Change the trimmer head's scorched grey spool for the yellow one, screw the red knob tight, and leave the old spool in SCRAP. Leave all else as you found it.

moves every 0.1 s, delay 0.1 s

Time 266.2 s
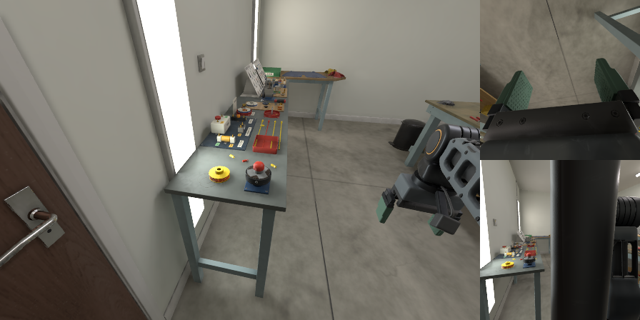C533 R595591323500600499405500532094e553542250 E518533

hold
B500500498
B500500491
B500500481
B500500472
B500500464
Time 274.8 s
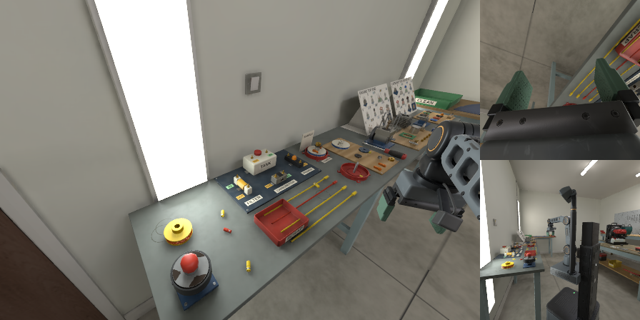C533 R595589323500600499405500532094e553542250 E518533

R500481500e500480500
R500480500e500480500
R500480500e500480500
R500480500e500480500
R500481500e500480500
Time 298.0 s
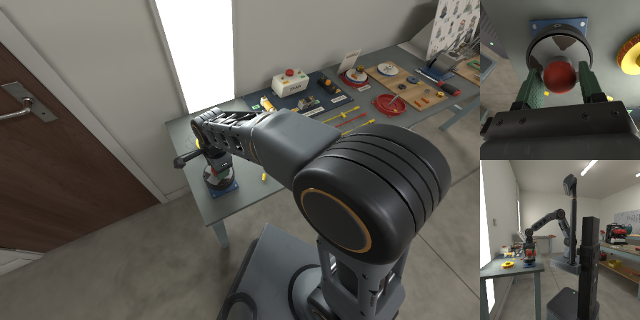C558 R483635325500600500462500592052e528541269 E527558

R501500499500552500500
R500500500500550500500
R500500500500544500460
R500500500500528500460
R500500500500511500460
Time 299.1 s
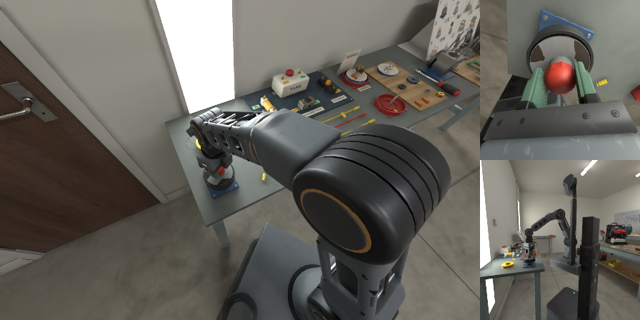C558 R483635325500600500554500584041e528541269 E527558

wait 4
R501500501500477500500
R501500501500454500500
R501500501500447500500
R501500501501447500500
R501500500501447500500
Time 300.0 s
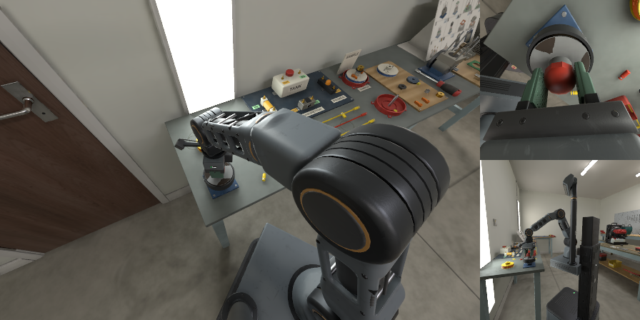C558 R483635325500600500483500599041e528541269 E527558

R501500500501447500500
R501500500501446500500
R501500500501446500500
R501500500501447500500
R501500500501447501500
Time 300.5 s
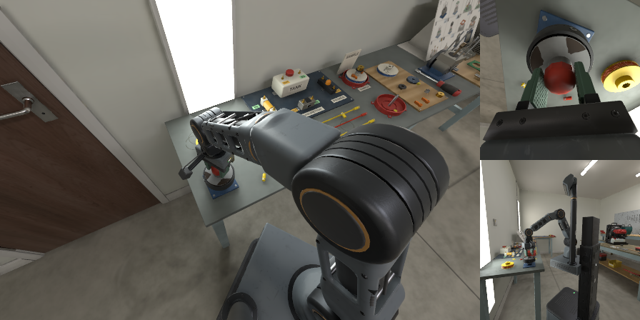C558 R483635325500600500408500538041e528541269 E527558

R501500500501446501500
R501500500501446501500
R501500500501447501500
R501500500501447501500
R501500500500446501500
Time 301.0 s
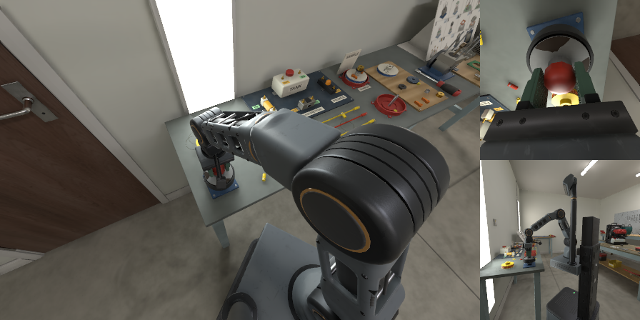C558 R483635325500600500418500442041e528541269 E527558

R501500500500446501500
R501500500500447501500
R501500500500447500500
R501500500500447500500
R501500500500447500500
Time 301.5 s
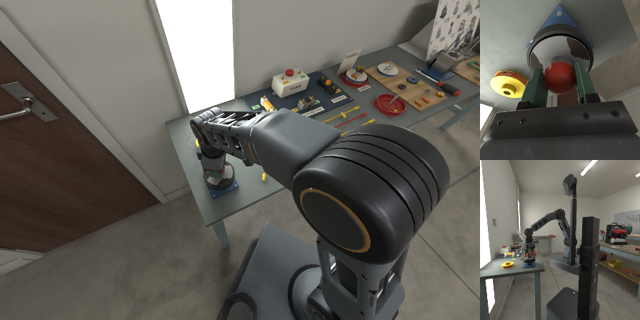C558 R483635325500600500506500400041e528541269 E527558

R501499500500446500500
R501499500500446500500
R501499500500447501500
R501498501500447500500
R501498501501447500500
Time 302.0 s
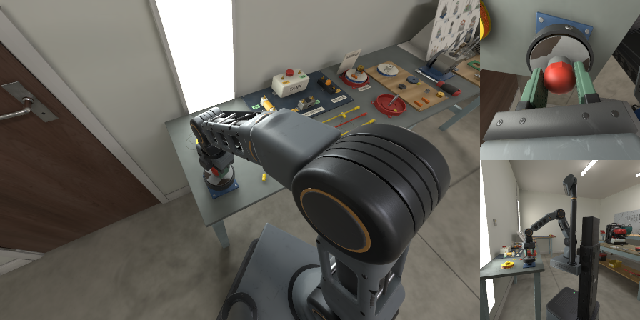C558 R483635325500600499588499452041e528541269 E527558

R501498501501447501500
R501498501500447500500
R501497501501451500500
R501497501501469501500
hold
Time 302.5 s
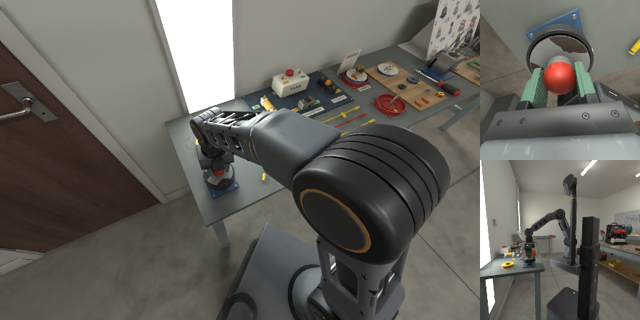C558 R483634325501600500594500535041e528541268 E527558

hold
hold
R501500500500500500500
hold
hold
hold
R500500500
hold
hold
hold
R500500500500500500511
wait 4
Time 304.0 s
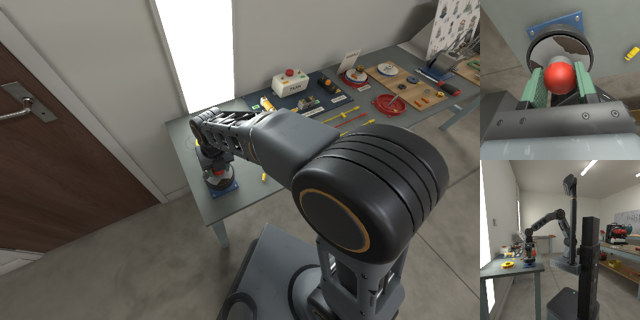C558 R482635325501600500593500537045e528541269 E527558

hold
R501499500500505500500
R501498500500524500500
R501498501500543501500
R500499501500551500500
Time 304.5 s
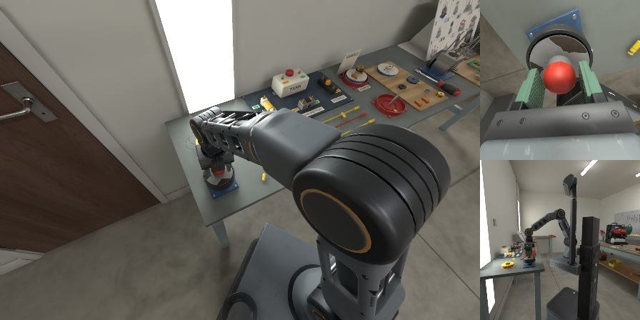C558 R483634325500600500599500512052e528541268 E527558

R500500500500552500500
R500500500500552500500
R500500500500553500500
R500500500499553500500
R500500500499552500500
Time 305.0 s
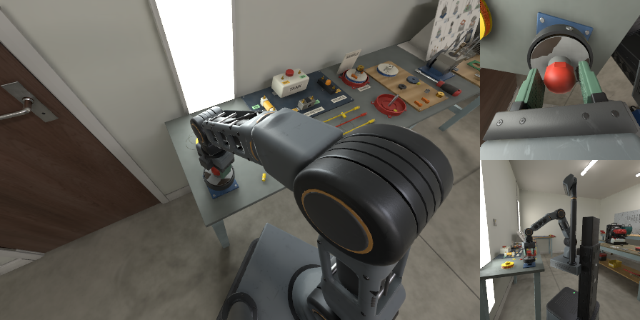C558 R483634325500600500563500422052e528541268 E527558

R501500500500552500500
R500500500500552500500
R500500500500552500500
R500500500500553500500
R500500500499553500500
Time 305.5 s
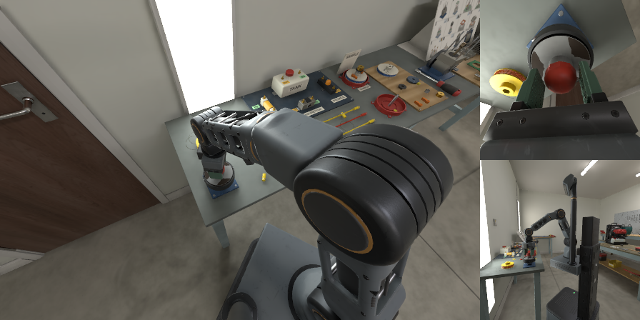C558 R483634325500600500468500405052e528541268 E527558

R500500500499552500500
R500500500500552500500
R500500500500552500500
R500500500500553500500
R500500500500553500500
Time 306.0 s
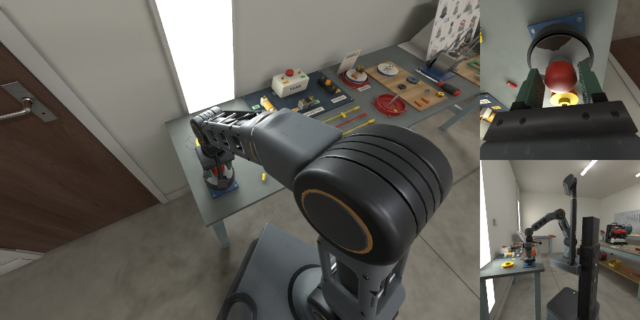C558 R483634325500600500403500476052e528541268 E527558

R500500499500552500500
R500500500500552500500
R500500500500552501500
R501500500500552501500
R501500500499553500500
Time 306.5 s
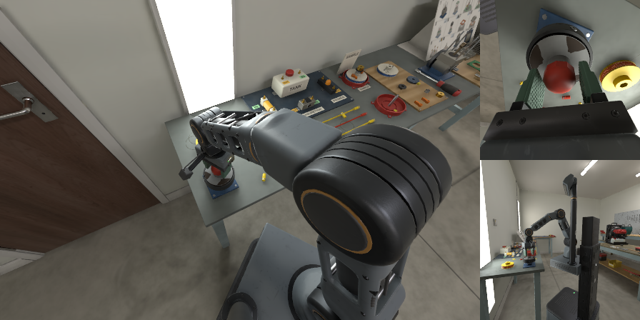C558 R483634325500600501428500570052e528541268 E527558

R500501500499553500500
R500501500500552500500
R500500500500552500500
R500500500500551500500
R500500500500545500460
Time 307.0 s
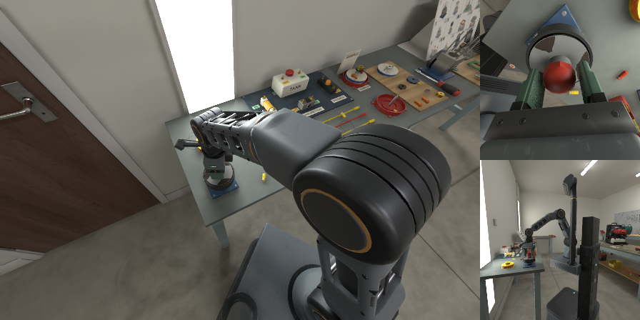C558 R483635325500600500521500598052e528541269 E527558

R500500500500527500460
R500500500500511500460
hold
R500500499500500500460
R501500501500500500490
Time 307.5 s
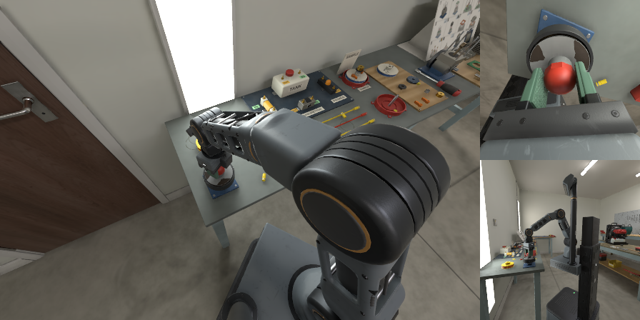C558 R483635325500600500553500584041e528541269 E527558

R501500500500500500490
R501500500500500500490
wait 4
R501499501500477500500
R501499501500455500500
R501499501500448500500
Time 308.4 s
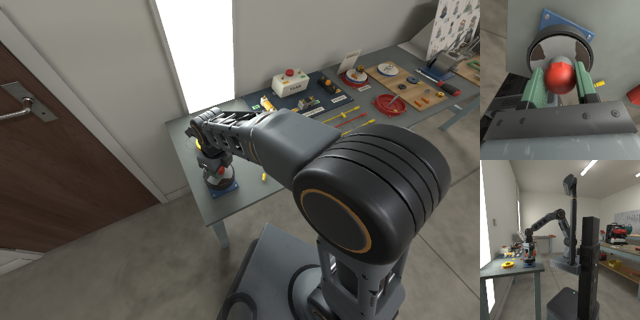C558 R483635325500600500532500595041e528541269 E527558

R501499501500447500500
R501499501501446500500
R501499501501446500500
R501499501501447500500
R501499501501447500500
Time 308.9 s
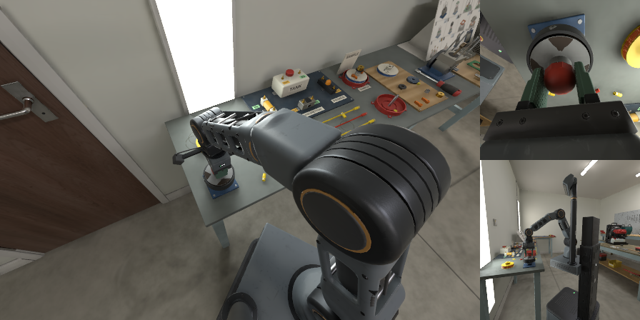C558 R483635325500600500437500578041e528541269 E527558

R501499500501447500500
R501499500501447501500
R501499500501446501500
R501499500501446501500
R501499500501447501500
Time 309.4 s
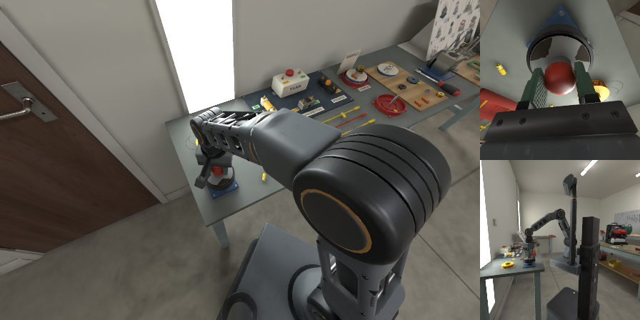C558 R483634325500600500401500488041e528541268 E527558

R501499500500447501500
R501499500500447500500
R501499500500446501500
R501499500500446501500
R501499500500447500500
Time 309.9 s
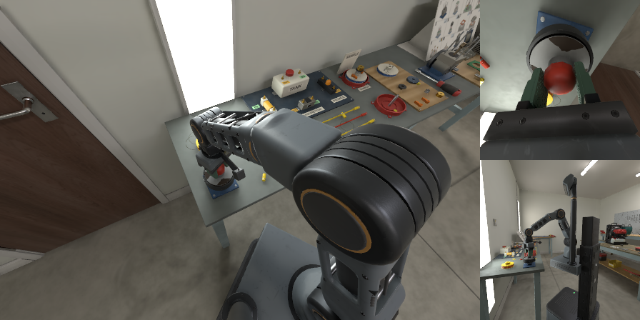C558 R483634325500600500457500410041e528541268 E527558

R501499500500447500500
R501499500500447501500
R501499501500447501500
R501499501500446500500
R501499501501446500500
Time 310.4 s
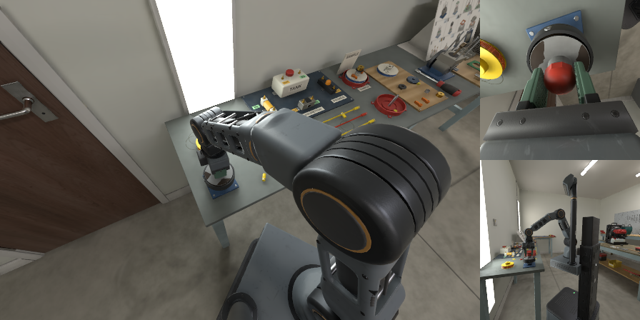C558 R483634325500600499553499415041e528541269 E527558

R501498501501447501500
R501498501500447500500
R501498501501447500500
R501497501501446501500
R501497501500450501500
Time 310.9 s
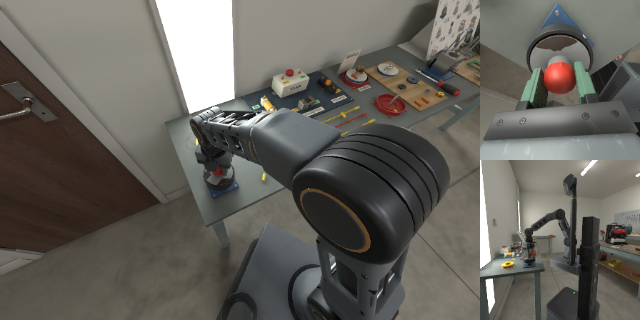C558 R483634325501600499600499500041e528541269 E527558

R501497501501469501500
R501497501501489501500
hold
hold
R501500500500500500500
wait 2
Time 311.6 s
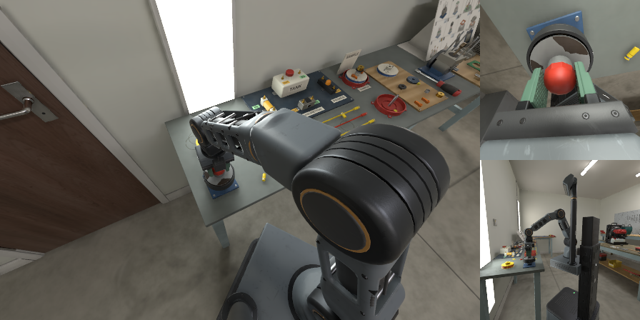C558 R483634325501600500593499537041e528541269 E527558

hold
R500500500
hold
hold
hold
R501500500500500500511
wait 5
R500499500500505500500
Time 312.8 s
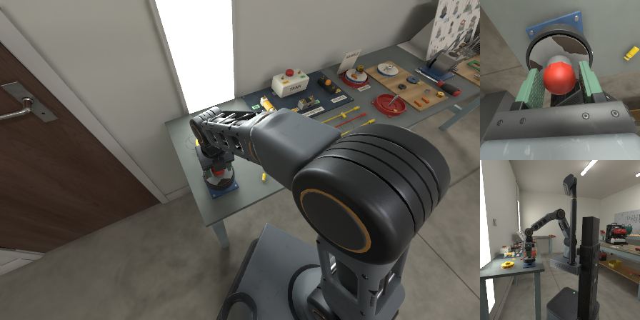C558 R483634325501600500593499537052e528541269 E527558

R500498500500524501500
R500498501500543501500
R500499501500551500500
R500500500500552500500
R500500499500552500500
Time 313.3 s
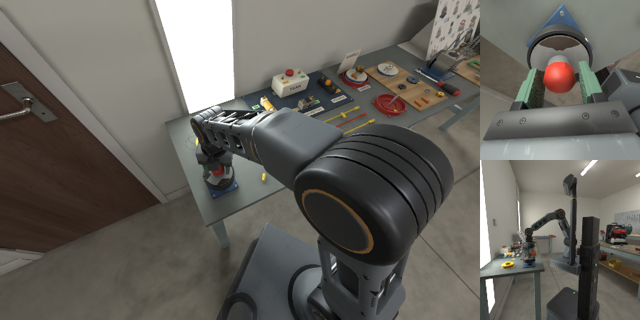C558 R483634325500600500596500473052e528541268 E527558

R500499500499553500500
R500500500499553500500
R501500500500552500500
R500500500500552500500
R500500500499552500500
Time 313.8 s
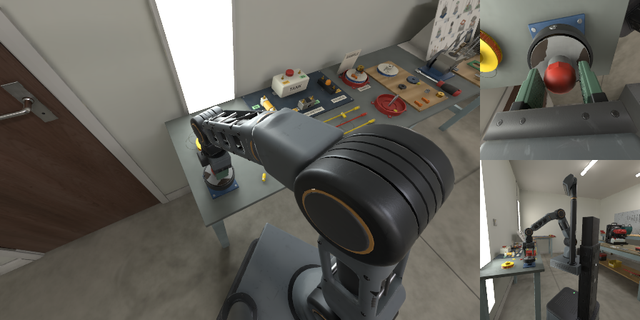C558 R483634325500600500528500404052e528541268 E527558

R500500500499552500500
R500500500500553500500
R500500500500553500500
R500500500499552500500
R500500500499552500500
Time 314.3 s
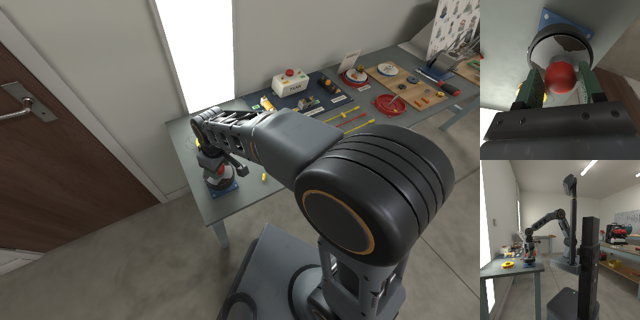C558 R483634325500600500433500425052e528541268 E527558

R500500500500553500500
R501500500500553500500
R501500500500552500500
R500500500500552500500
R500500500499552500500
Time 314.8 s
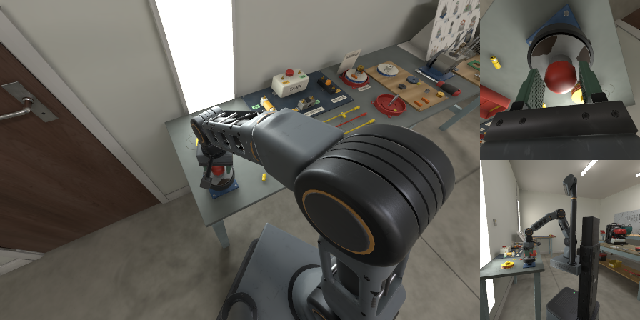C558 R483634325500600500401500517052e528541268 E527558

R500500500499552500500
R500501500500553500500
R500501500500553500500
R500500500500552500500
R500500500500552500500
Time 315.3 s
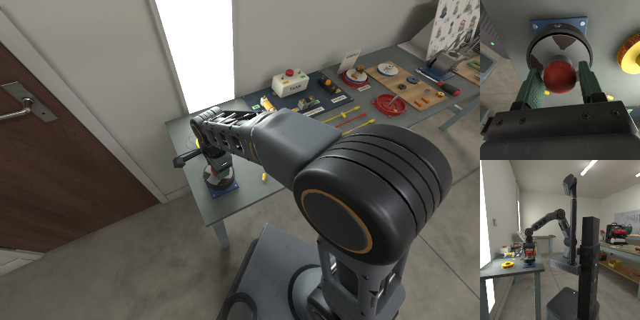C558 R483634325500600500462500592052e528541268 E527558

R500500499500552500500
R500500500500551500500
R500500500500545500460
R500500500500527500460
R500500500500511500460
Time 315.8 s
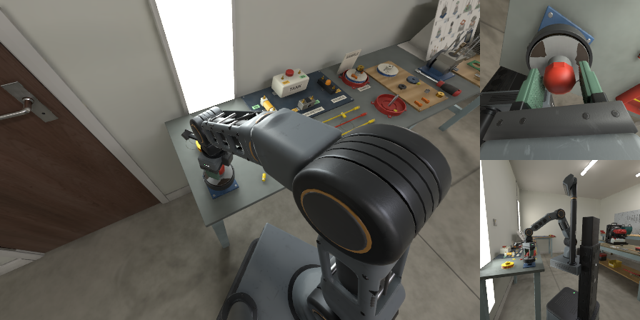C558 R483634325501600500549500587052e528541268 E527558

hold
hold
R500500500500500500460
R501500500500500500490
R501500500500500500490
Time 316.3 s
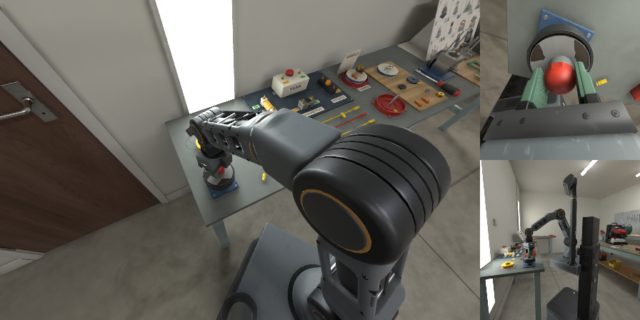C558 R483634325500600500554500584041e528541268 E527558

R501500500500500500490
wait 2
R501500500500477500500
R501499500500455500500
R501499500500448500500
R501499500500447500500
R501499500500446500500
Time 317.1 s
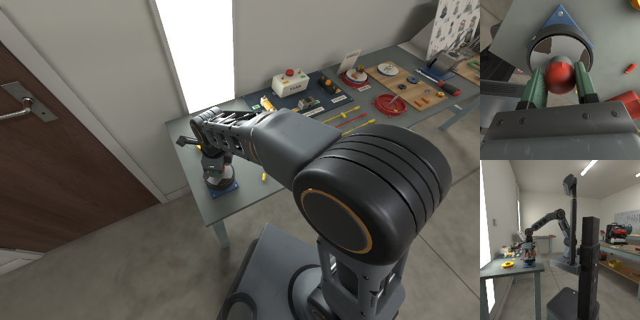C558 R483634325500600500493500600041e528541268 E527558

R501500500501446500500
R501500500501447500500
R501500500500447500500
R501499500500447500500
R501499500501447501500
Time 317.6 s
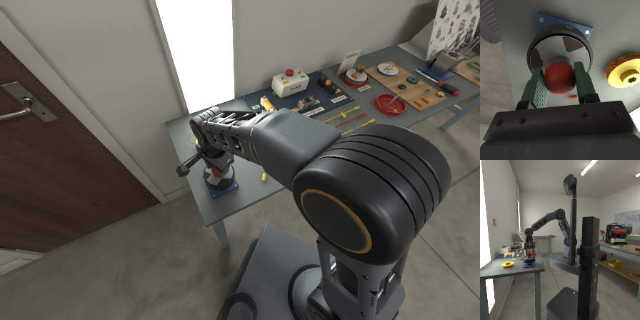C558 R483634325500600500412500547041e528541268 E527558

R501499500501447501500
R501499500500447501500
R501499500500447501500
R501499500501447501500
R501499500500447501500
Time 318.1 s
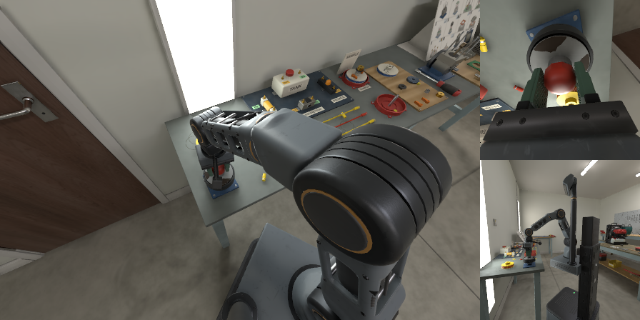C558 R483634325500600500413500450041e528541268 E527558

R501500500500447500500
R501500500500447500500
R501499500500446500500
R501499500500446500500
R501499500500447500500
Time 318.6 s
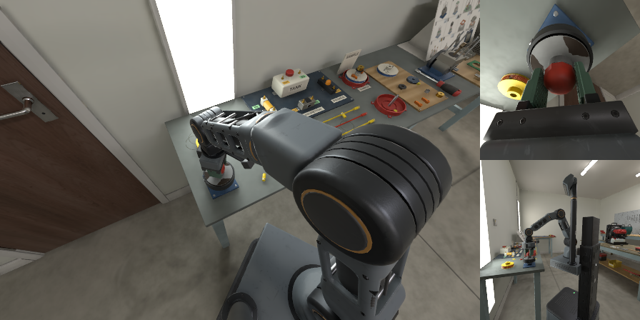C558 R483634325500600500497500400041e528541268 E527558

R501499500500447500500
R501499500500447500500
R501499500500447501500
R501498500500447501500
R501498500501447500500
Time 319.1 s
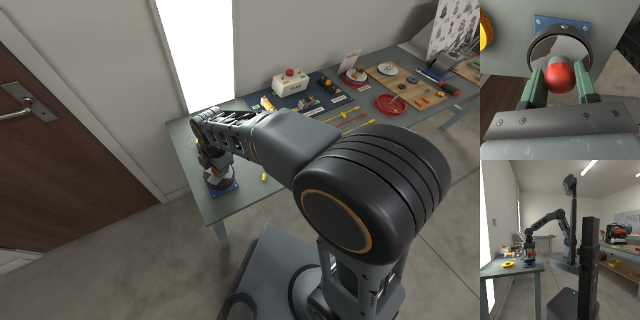C558 R483634325500600499583499444041e528541268 E527558

R501498500501447500500
R501499500500448500500
R501499500500452500500
R501499500500470500500
hold
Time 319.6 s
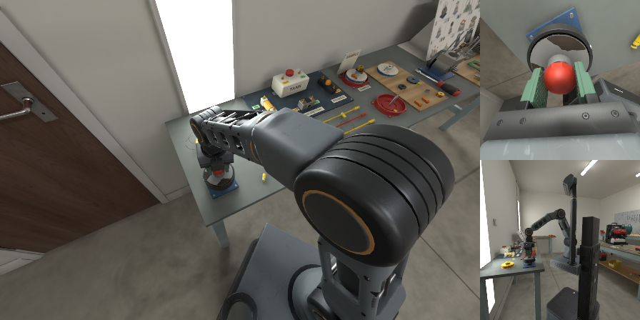C558 R483634325500600500594500534041e528541268 E527558

R500500501500498500500
hold
R500500500
R500499500500501500500
R501495500
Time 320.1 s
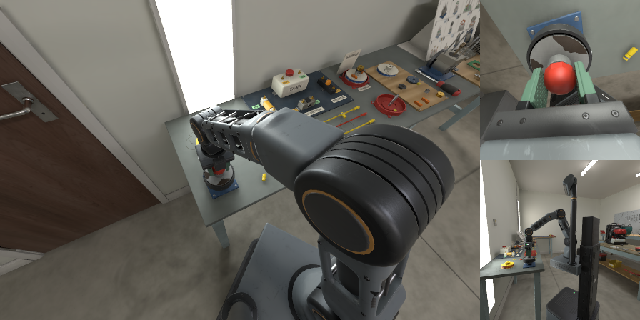C558 R483633325500600500593500537041e528541268 E527558

R503490501500502500500
R511488507500505500500
R521488513500508500500
R532493519500511500500
R540497523500514500500
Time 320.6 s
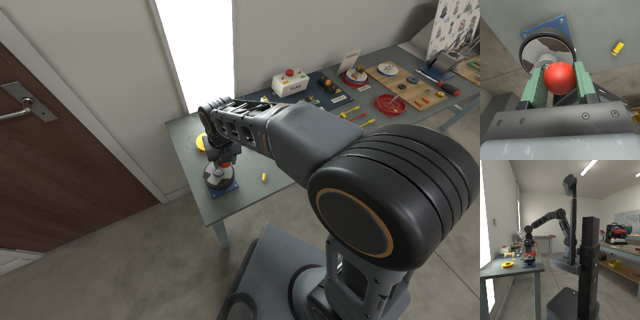C558 R492628331500600500597500526041e533540268 E527558

R544499525500515500500
R544501525500515499500
R541507524500514499500
R537515523500514500500
R530528519501514500500
